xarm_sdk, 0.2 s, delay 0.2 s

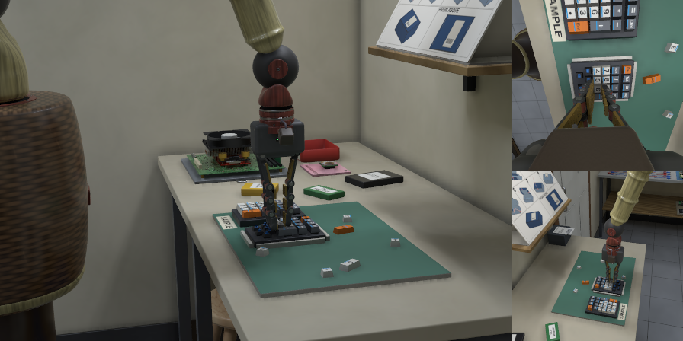R 543 -90 55, 0 0 -100, 100 -5 0, 15. Base. Camera 131 -1502 483, 25 94 -23, 96 -26 -3
arm.set_servo_cartesian([543.2, -89.9, 54.9, -180.0, 0.0, 87.2])
arm.set_gripper_position(96)
base.move(0.0, 0.0, 0.0)

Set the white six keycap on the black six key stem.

arm.set_servo_cartesian([543.2, -89.8, 54.4, -179.9, 0.0, 87.2])
arm.set_gripper_position(129)
